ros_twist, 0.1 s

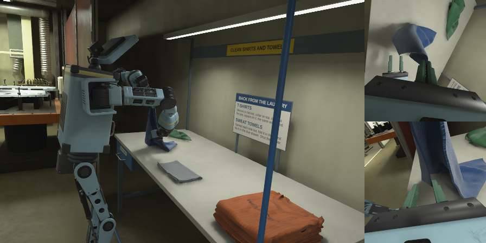R 421 63 932, -7 90 -44, 100 7 -1, 35. L 445 137 1139, 49 12 -87, 86 10 50, 3. Base. Camera -291 -1533 1404, 50 84 -20, 86 -50 6

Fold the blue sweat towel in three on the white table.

right_twist: {linear: {x: 0.000, y: 0.000, z: 0.000}, angular: {x: 0.00, y: 0.00, z: 0.00}}
right_gripper: {position: 0.035}
left_twist: {linear: {x: 0.000, y: 0.000, z: 0.000}, angular: {x: 0.00, y: 0.00, z: 0.00}}
left_gripper: {position: 0.000}
cmd_vel: {linear: {x: 0.000, y: 0.000}, angular: {z: 0.00}}
